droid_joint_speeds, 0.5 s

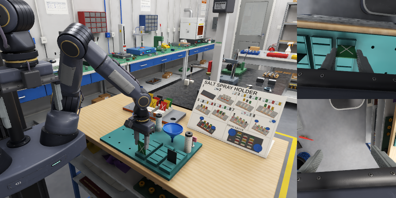R joints -44 19 -3 80 -14 94 42, 376 -30 381, 0 0 -100, 0 100 0, 110. L joints -31 44 -72 113 36 44 34, 382 354 81, 0 0 -100, -100 -1 0, 44. Torso joints 578. Base. Camera 869 -176 601, -60 70 -39, 76 65 0

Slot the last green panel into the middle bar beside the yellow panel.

[0.00, 0.00, 0.00, 0.00, 0.00, 0.00, 0.00, 0.00, -0.30, -0.16, -0.39, -0.08, -0.22, 0.33, 0.08, 0.69, 0.001, 0.000, 0.000, 0.000]
